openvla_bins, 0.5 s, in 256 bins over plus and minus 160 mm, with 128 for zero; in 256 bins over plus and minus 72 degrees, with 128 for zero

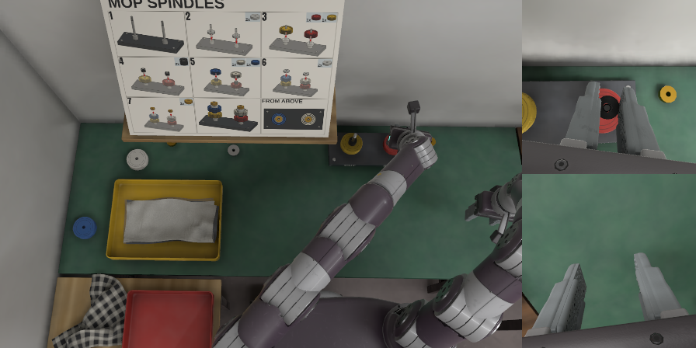R 550 107 1182, 0 33 94, -98 -18 7, 49. L 375 -114 1257, 12 -31 94, 98 18 -7, 21. Base. Camera 1287, -1 -32 -95

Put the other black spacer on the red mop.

128 128 128 128 128 128 134 128 132 137 128 128 128 0 128 128 128
